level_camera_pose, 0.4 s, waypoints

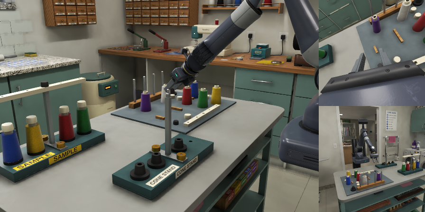R 48 305 1200, -51 69 51, 71 0 71, 43. Base. Camera 1274, 0 31 95, 100 1 0
R512576550449569551571500571043 B500500500

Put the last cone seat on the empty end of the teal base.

R492569580447572546566500575043
